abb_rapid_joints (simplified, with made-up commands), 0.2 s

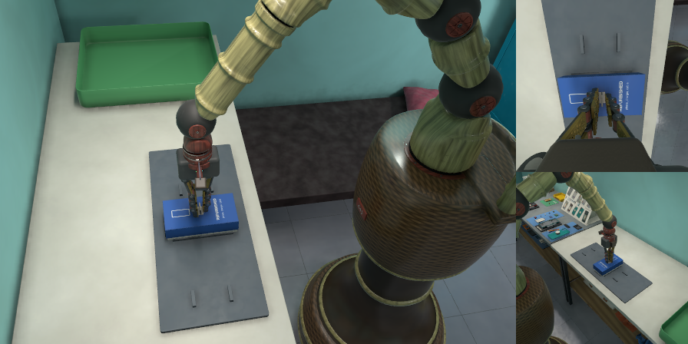R joints 4 33 22 91 0 33 87, 626 -43 76, 0 0 -100, -100 3 0, 13. Torso joints 247. Camera 710 718 1003, -20 -66 -72, -97 22 6
MoveAbsJ [4.3,33.0,22.3,91.3,0.2,33.1,87.1], v10, fine, tool0;
g_MoveTo 13.1;
Set_torso [247.5];

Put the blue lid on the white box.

g_MoveTo 23.6;
